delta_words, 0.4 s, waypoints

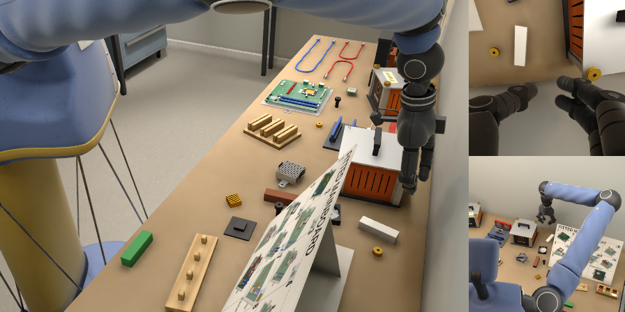R 381 521 669, 21 98 -1, 51 -10 85, 25, tips 0 -24 177, 15 23 178, -15 23 178. Base. Camera 662, 0 57 82, 100 -1 0

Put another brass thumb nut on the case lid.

R left 20 down 35 near 42 tipnear 9 ccw 43 tipleft 2 open 1t500500500i500500500m500500500 B500500499
